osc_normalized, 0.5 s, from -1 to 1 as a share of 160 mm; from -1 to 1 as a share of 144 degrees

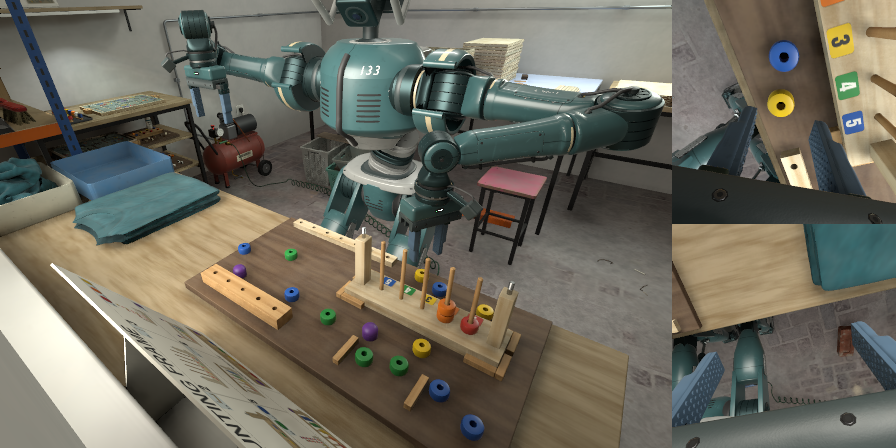R 286 -321 282, 0 0 -100, 0 -100 0, 110. L 276 303 96, 0 0 -100, 87 -49 0, 46. Base. Camera 848 534 530, -66 -53 -52, -61 79 -3

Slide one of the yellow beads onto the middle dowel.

[0.000, 0.000, 0.000, 0.000, 0.000, 0.000, -1.00, -0.021, -0.026, -0.181, 0.000, 0.000, 0.000, 0.16, 0.000, 0.000, 0.000]
